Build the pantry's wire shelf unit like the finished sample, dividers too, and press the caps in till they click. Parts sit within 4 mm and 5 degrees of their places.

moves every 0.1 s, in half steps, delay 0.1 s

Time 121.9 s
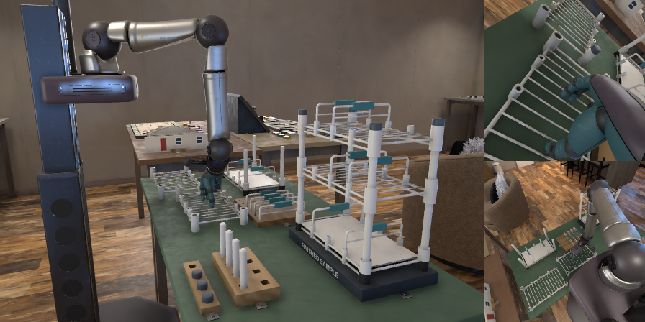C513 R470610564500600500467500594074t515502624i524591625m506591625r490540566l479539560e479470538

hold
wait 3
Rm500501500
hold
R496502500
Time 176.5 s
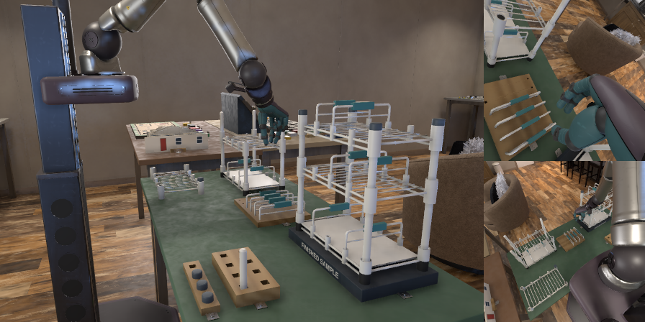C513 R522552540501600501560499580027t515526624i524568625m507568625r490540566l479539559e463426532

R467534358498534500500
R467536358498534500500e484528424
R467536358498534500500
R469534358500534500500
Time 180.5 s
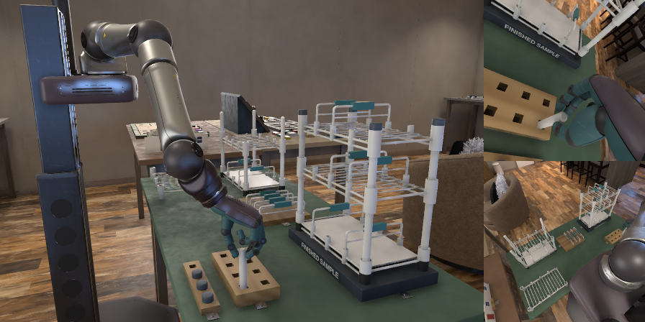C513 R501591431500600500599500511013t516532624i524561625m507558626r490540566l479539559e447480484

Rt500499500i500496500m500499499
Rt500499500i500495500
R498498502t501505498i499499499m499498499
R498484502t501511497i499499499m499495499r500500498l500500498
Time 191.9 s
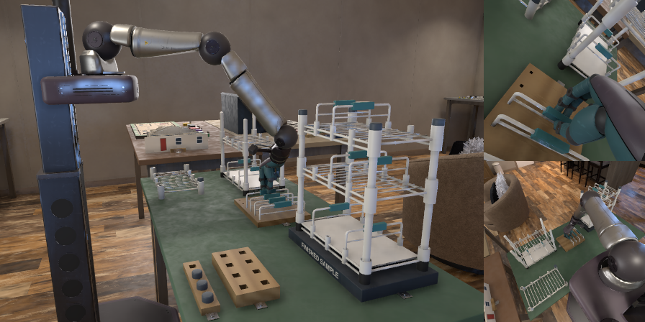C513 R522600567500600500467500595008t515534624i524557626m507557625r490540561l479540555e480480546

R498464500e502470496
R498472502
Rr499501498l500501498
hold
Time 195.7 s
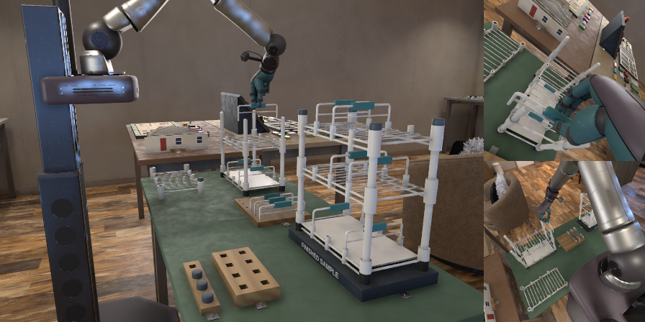C513 R515528611499600501465498594008t515534624i523557626m507557625r490542556l479541552e462423567

R472522644
R474544634
R477562622
R480580592502498498500
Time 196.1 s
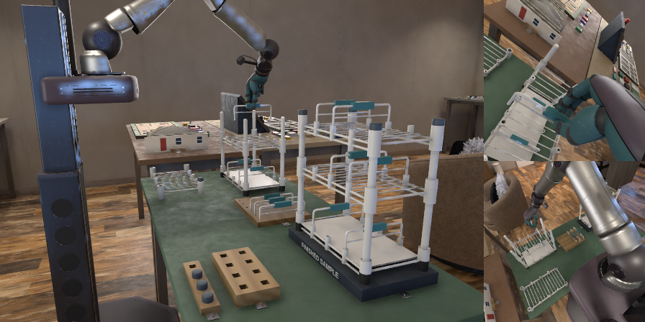C513 R511531634498600502465498594008t515534624i523557626m507557625r490542556l479541552e461427578

R485588563e524570537
R490580533
R497562514
R498538504
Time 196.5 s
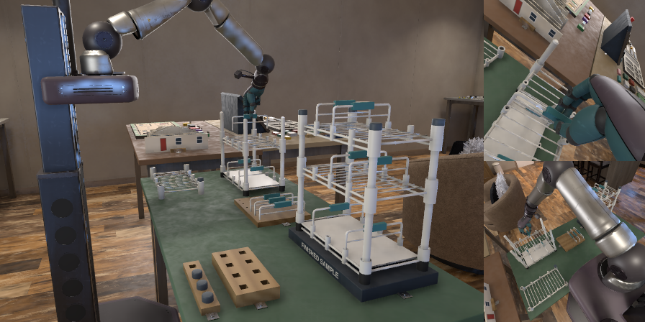C513 R508544647498600502464498593008t515534624i523557626m507557625r490542556l479541552e464437586

hold
hold
hold
hold
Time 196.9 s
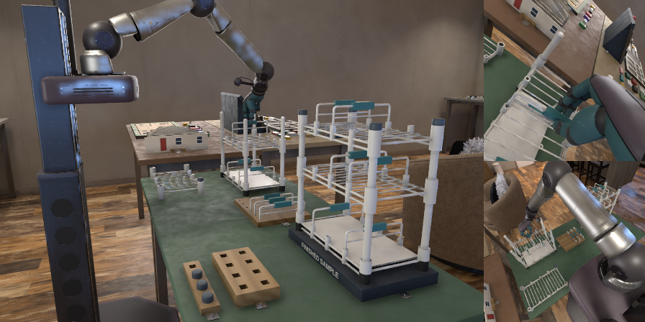C513 R508549648499600503464497593008t515534624i523557626m507557625r490542556l479541552e465441587

hold
hold
R498498496
R499498494
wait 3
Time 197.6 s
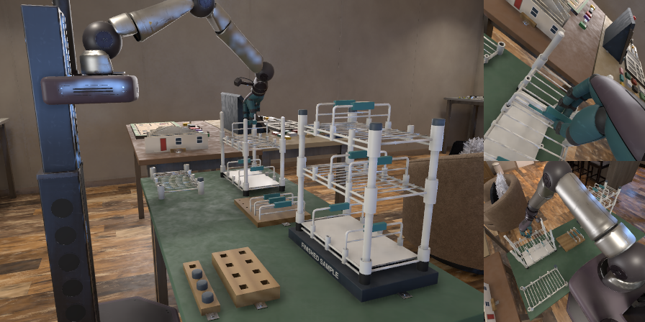C513 R508549648499600503464497593008t515534624i523557626m507557625r490542556l479541552e466441587

hold
R498500498t501506498i499497499m500497499
R498504500
R498508500
R498512498
R500516498
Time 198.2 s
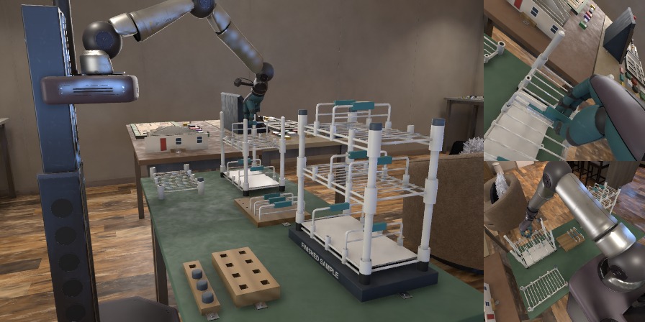C513 R508550648499600503464497593009t515534624i523557626m507557626r490542556l479541552e466441587

R500518498t500504499i500498499m500498499
R500518498
R498516498
R498512496
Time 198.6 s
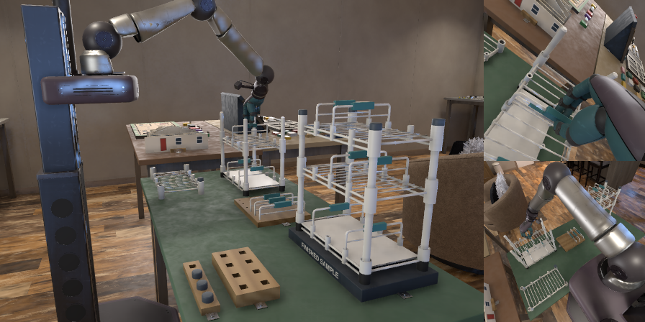C513 R508553648499600503464497593009t515534624i523557626m507557626r490542556l479541552e466443587

hold
R498502498
hold
R498498498
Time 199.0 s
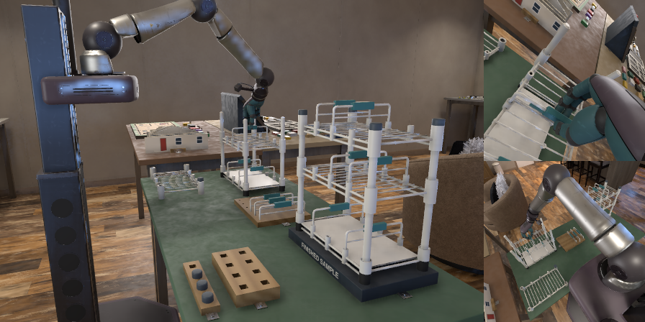C513 R508555648499600503464497593009t515533624i523557626m507557626r490542556l479541552e467445587

hold
hold
R498498498
R498498500
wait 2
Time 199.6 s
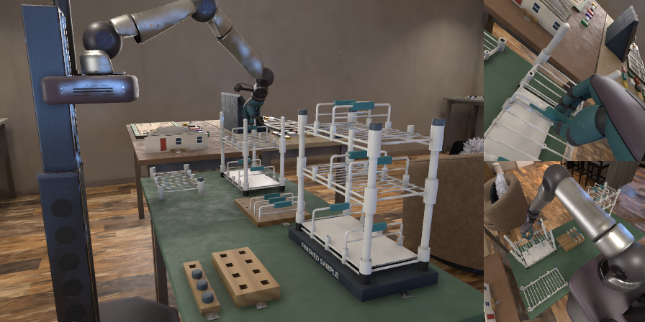C513 R508555648499600503464497593009t515533624i523557625m507557626r490542556l479541552e467445587

hold
hold
Rt500499500i500501500m500501500
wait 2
Rt500499500i500501500m500501500
hold
Rt500499500
Rt500498500i500501500m500501500
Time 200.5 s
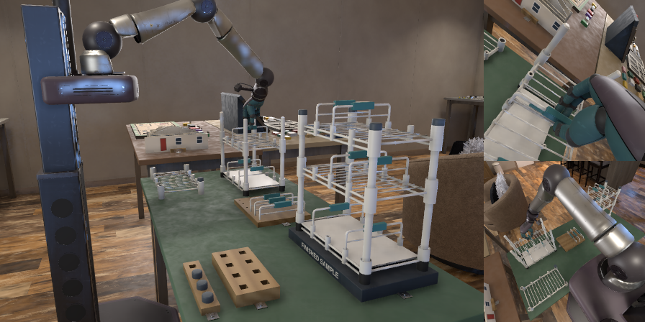C513 R508555648499600503464497593013t515532624i523559626m507559626r490542556l479541552e467445588

hold
Rt500498500
Rt500498500i500501500m500501500
Rt500498500
Rt500498500
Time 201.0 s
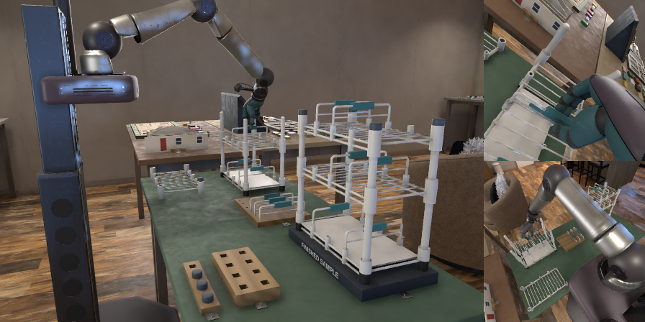C513 R508555648499600503464497593016t514529624i523560626m507560626r490542556l479541552e467445588

Rt499498500i500501500m500501500
Rt499498500
Rt499498500
Rt501500500i500506500m499506500r500498509l500499504
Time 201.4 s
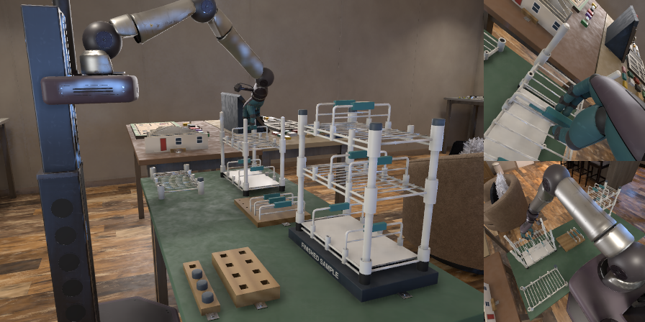C513 R508555648499600503464497593020t514527624i523561626m507561626r490542556l479541552e467445588

hold
Ri500504500
Rl500500502
Rr500500501
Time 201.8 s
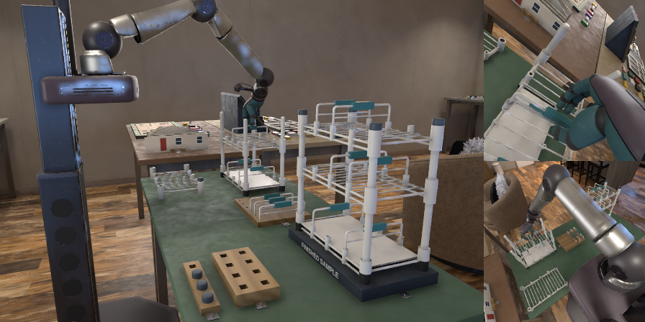C513 R508555648499600503464497593025t515527624i523567626m506567626r490540565l478540556e467445588

Rr500500501l500500502
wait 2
Rl500500501
R498496498
R498494498
R498490498l501499501
R498478498
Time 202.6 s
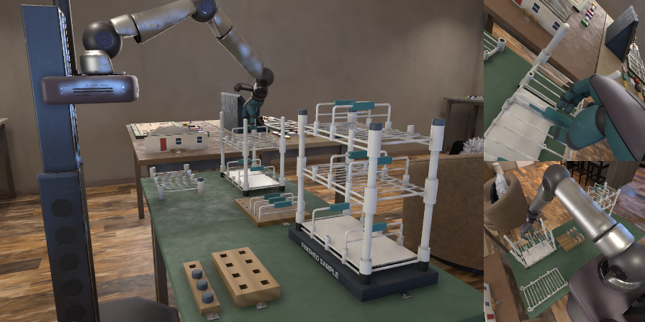C513 R508555648499600503464497593025t515527624i523567626m506567626r490540566l478540559e467445588

R499466494
R503456474
R508460449e499466468
R515484413e511478451
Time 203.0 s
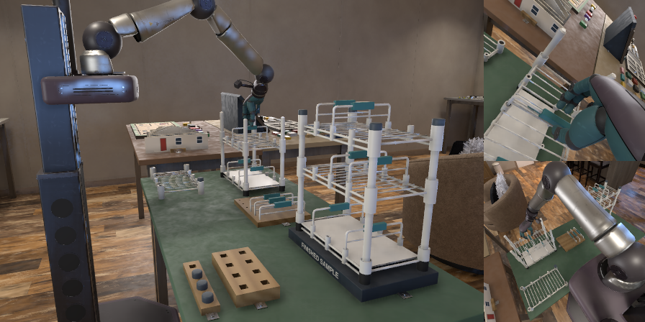C513 R508551648499600503464497593025t515527624i523567626m506567626r490540566l479539560e466441587

R520514386500502500500e523494438
R524538368e529510435
R525550362498502500500e531520433
R525554362e531528433
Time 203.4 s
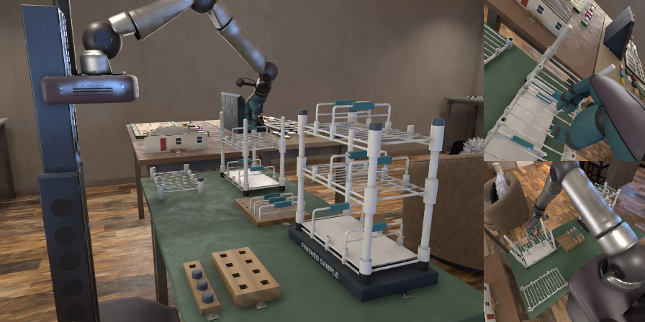C513 R511551633499600503465497593025t515527624i523567626m506567626r490540566l479539560e468439578

R523556360e529532433
R523558360498502500500e529538433
R525558360e527542433
R525556360e525546434
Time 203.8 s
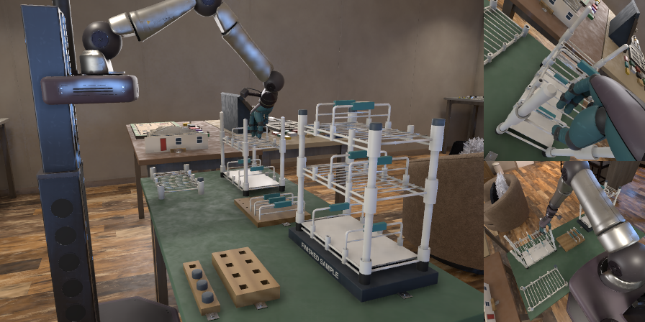C513 R515560611499600502465498594025t515527624i523567626m506567626r490540566l479539560e473443568

R525556360e523552434
R525558362498502500500e521558432
R525560364
R524564366
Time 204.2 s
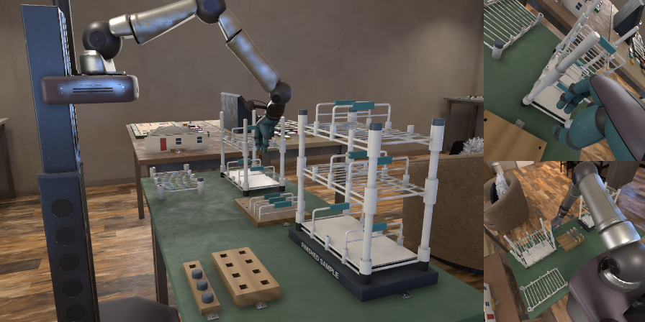C513 R520569589499600501466499594025t515527624i523567626m506567626r490540566l479539560e477450557

R522570368
R521582378
R518594391498500498500
R513602419
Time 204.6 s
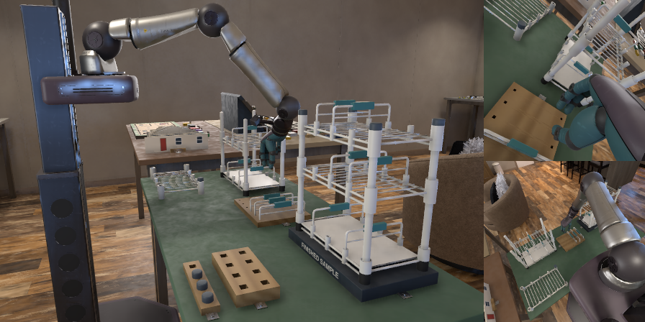C513 R524580568499600501467499594025t515527624i523567626m506567626r490540566l479539560e479462547

R508600447
R503586472
R499566490
R498538498
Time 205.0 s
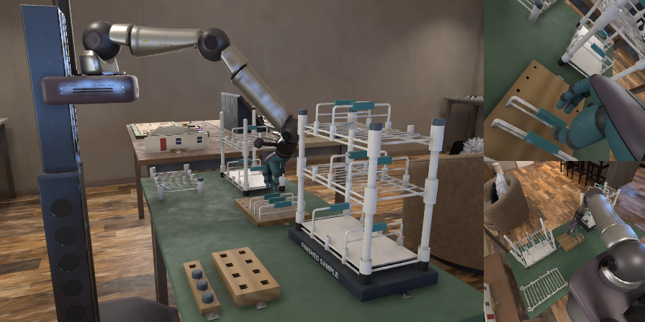C513 R526596557500600500467500594025t515527624i523567626m506567626r490540566l479539560e479480542

R498518500
hold
hold
hold
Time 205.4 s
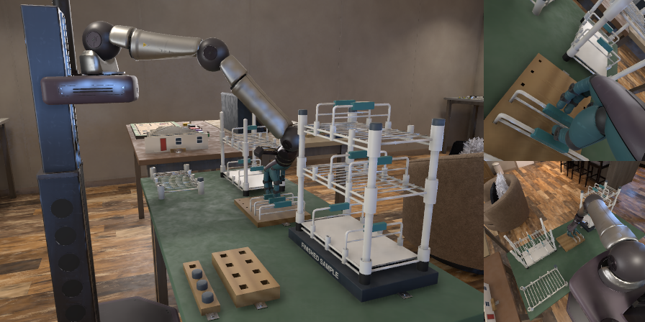C513 R526601557500600500467500594025t515527624i523567626m506567626r490540566l479539560e479486542

hold
hold
R498498502
R498498504
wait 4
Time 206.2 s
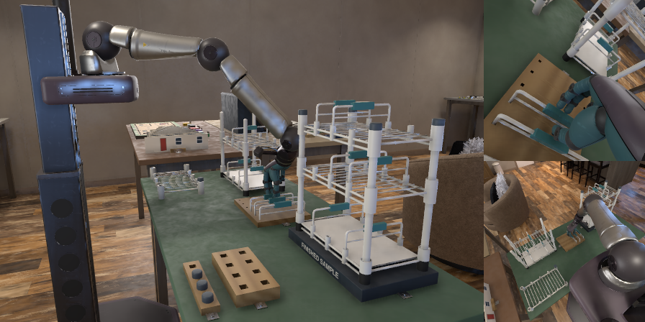C513 R526601557500600500467500594026t515527624i523567626m506567626r490540566l479539560e479485542

R497502506500502500500t500505500i500495500m500494500
R495506510
R495510510t500505500i500494500m500494499
R495508506t500504500i500494500m500494499
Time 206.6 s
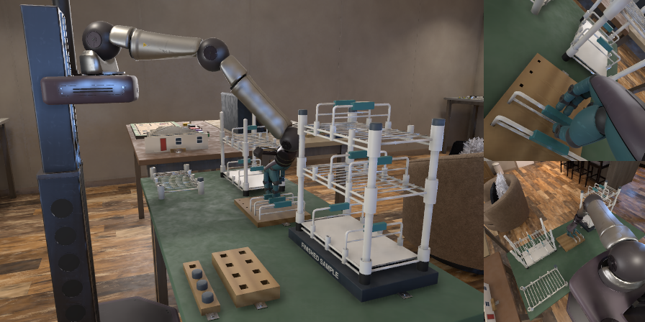C513 R526601558500600500467500594017t515531624i524562626m506562626r490540566l479539560e479486542

R498506502t500504500i500494500m500494500
Rt500504500i500494500m500495500
R498500500t500501500i500497500m500499500
Rt501505498i499498498m500498498r500500499l500500499
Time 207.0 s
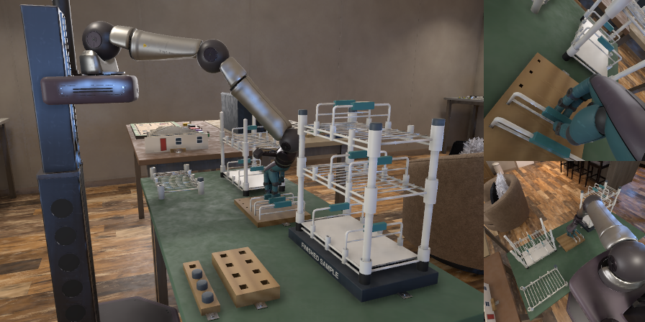C513 R526602559500600500467500595009t515533625i524557626m506557626r490540566l479539560e479487543

R498496500t501510497i499496498m500497498r500500497l500500497
R498490500l501500497
R498480502r500500497
R498470502m500496498r500500497l501501497
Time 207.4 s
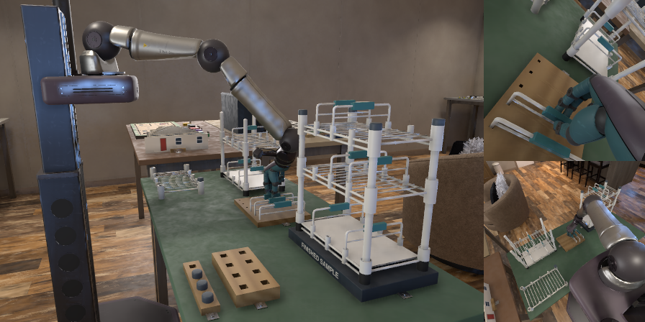C513 R525602559500600500467500595008t515534624i524557626m507557625r490540563l479539557e479486543

R498462502i499495498r500500497
R498458502
R498464502r500500497l500500498
R498472502
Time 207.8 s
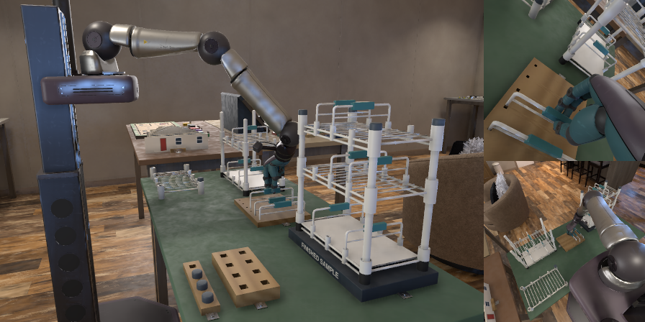C513 R525596559500600500467500595008t515534624i524557625m507557625r490540560l479540554e479481543

hold
Rr500501498l500501498
R498496500
hold
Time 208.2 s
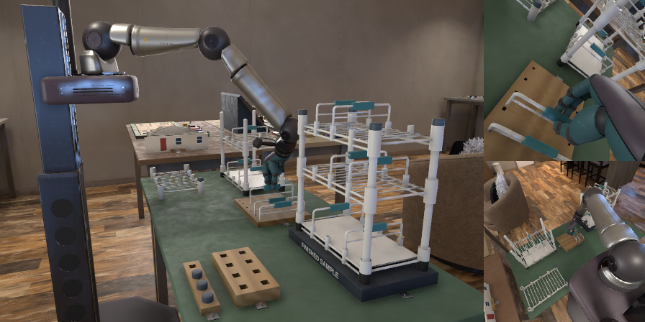C513 R525594559500600500467500595008t515534624i524557625m507557625r491540557l479541552e479477544

Ri499496499r499502499l500501499
hold
Rl501500501
hold
hold
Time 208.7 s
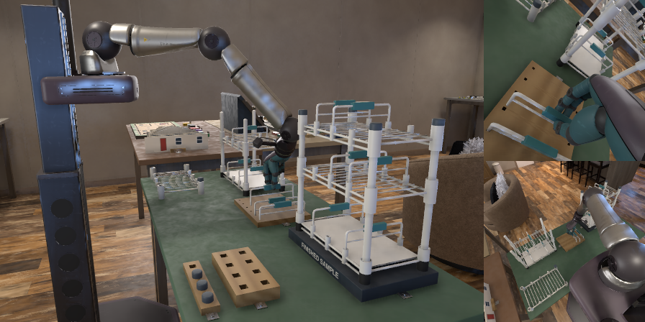C513 R525594559500600500467500595008t515534624i524557626m507557625r490542556l479541552e480477544

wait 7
R498484500
R498466500
R498438502
R500414504
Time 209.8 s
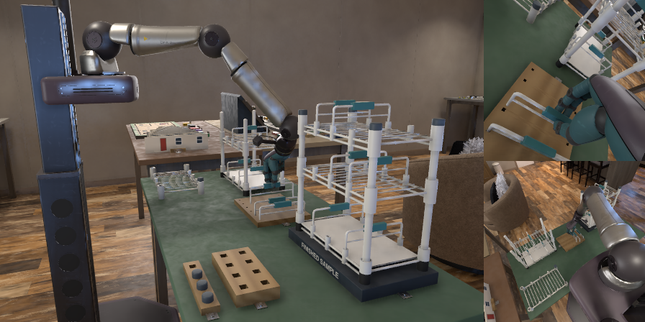C513 R525591559500600500467500595008t515534624i524557626m507557625r490542557l479541552e480476544

R501390508
R505372513502498502500
R508362519e485400512
R511358525
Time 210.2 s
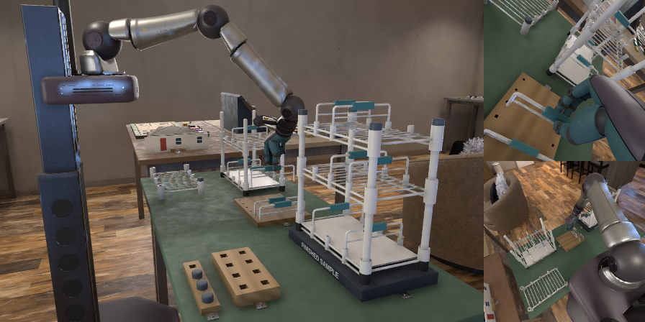C513 R526575560500600500467500594008t515534624i524557626m507557625r490542557l479541552e479462546

R516360536
R523366551502500500500
R531378570
R539394587502500502500
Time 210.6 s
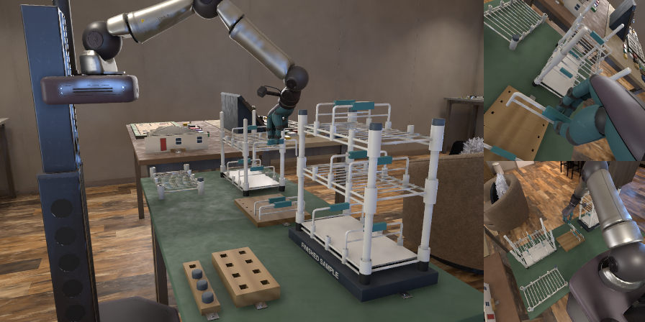C513 R529553566499600501467499594008t515534624i524557626m507557625r490542557l479541552e476447549

R545416603502498502500
R546436616e503516547
R537448627
R520454633504500500500
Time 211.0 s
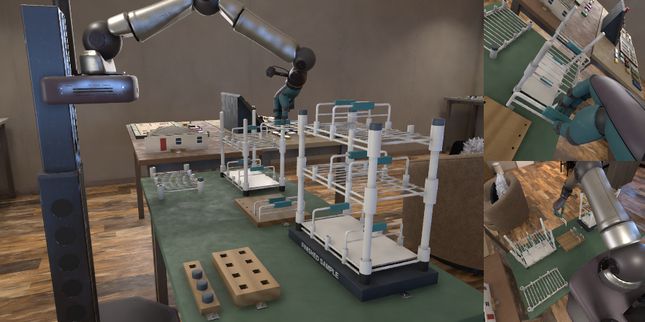C513 R536540583498600502466498594008t515534624i524557626m507557625r490542557l479541552e474443557

R496452634
R472454632504500500500
R448454625
R429460617502500500500e462438550
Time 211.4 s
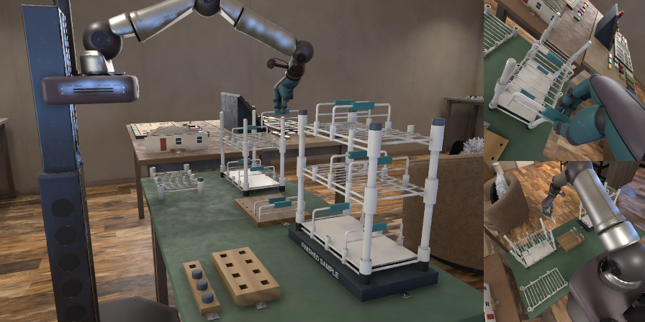C513 R536533604498600503466496594008t515534624i524557626m507557625r490542557l479541552e473443566

R414472611e459436546
R406492603502500500500
R412530591
R426564574502498500500
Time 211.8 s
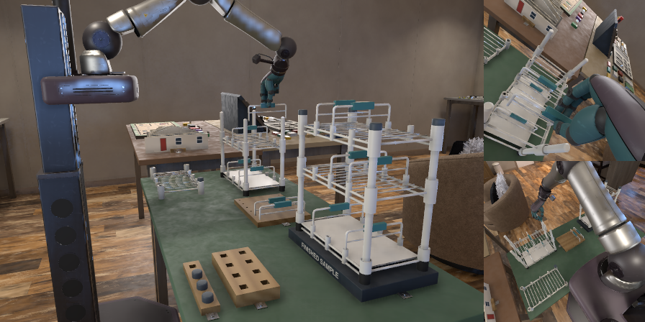C513 R523529622498600504466496594008t515534624i524557626m507557625r490542557l479541552e467433573

R448588553
R469594531
R483582512502500500500
R492562503e520542500
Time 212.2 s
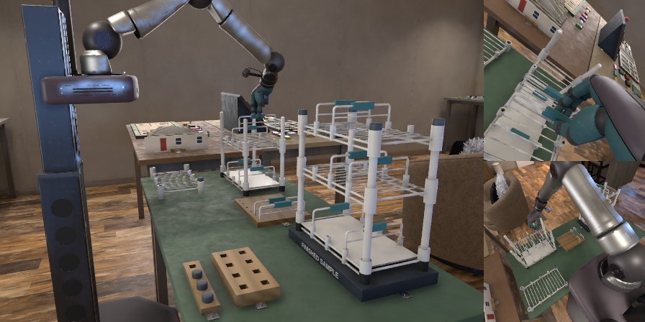C513 R515542630497600504465495594008t515534624i524557626m507557625r490542557l479541552e466435579

R494536499
R498518498
R498504498
hold
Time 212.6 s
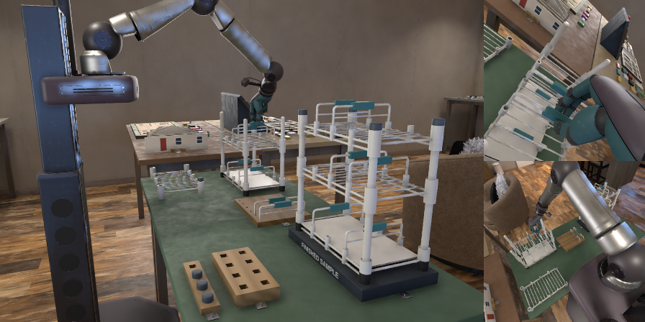C513 R515549631497600505465494594008t515534624i524557626m507557625r490542557l479541552e468440579

hold
hold
hold
R498498496
R499498494
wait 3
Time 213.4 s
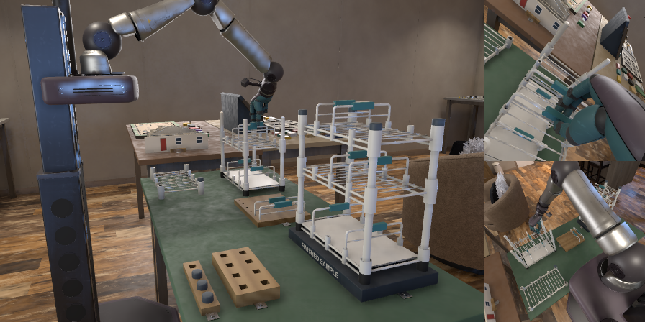C513 R515549630497600505465494594008t515534624i524557626m507557625r490542557l479541552e468440579

hold
R498500498t500505499i499497499m500498499
R500504498
R500510498
R498514498
R498518498t501506498i500498499
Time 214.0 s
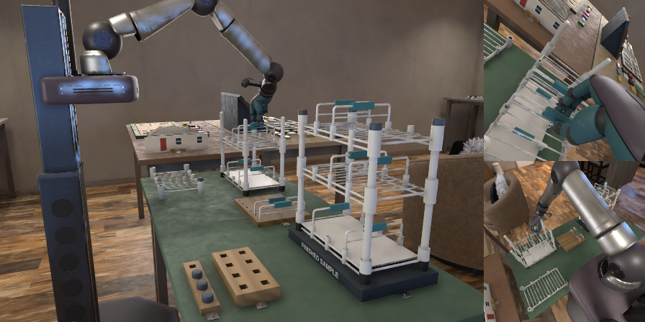C513 R515550630497600505465494594009t515533625i523557626m507557625r490542557l479541552e469441579

R498518498t501504499m500498499
R498518498
R498516498
R498512498
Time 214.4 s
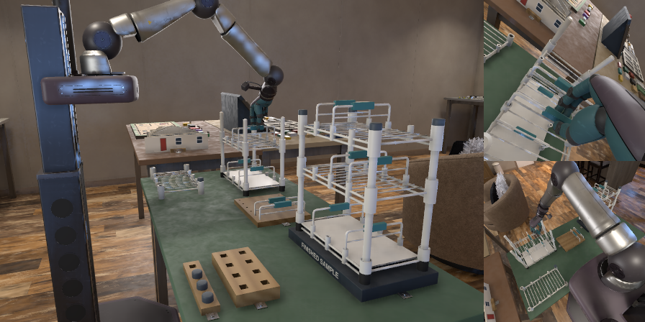C513 R515553630497600505465494594009t515533625i524557625m507557625r490542557l479541552e469443579

hold
R498502498
hold
hold
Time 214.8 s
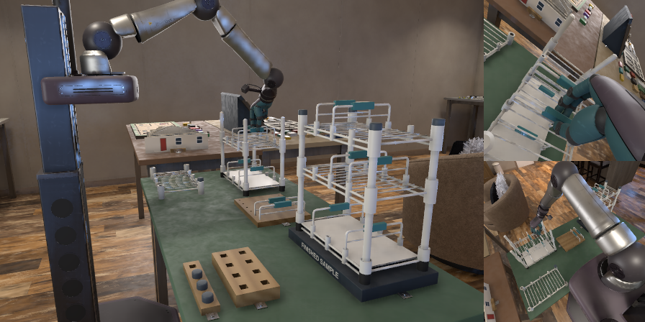C513 R515555630498600505465494594009t515533625i524557625m507557625r490542557l479541552e470444580

R498498500
hold
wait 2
Rt500499500i500501500m500501500
Rt501499500
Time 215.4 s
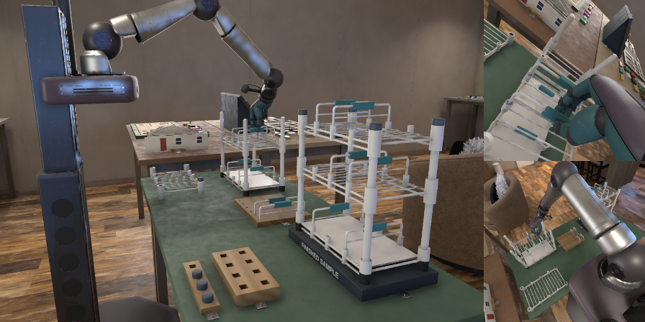C513 R515555631498600505465494594009t515533625i524557625m507557625r490542557l479541552e470444580

hold
Rt500499500i500501500m500501500
hold
hold
R498500498i500501500m500501500
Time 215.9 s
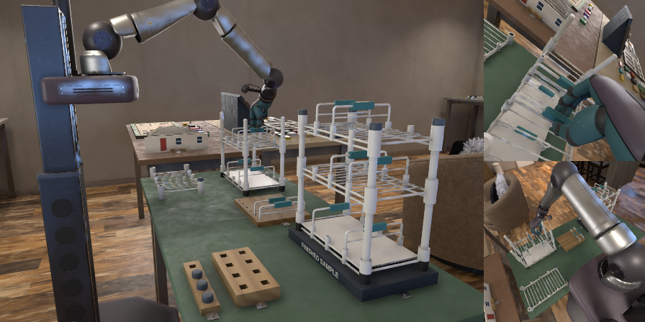C513 R515555631498600505465494594013t515531625i524559625m507559625r490542557l479541552e470444580

Rt500499500
hold
Ri500501500m500501500
Rt500499500
hold
Ri500501500m500501500
Rt500499500
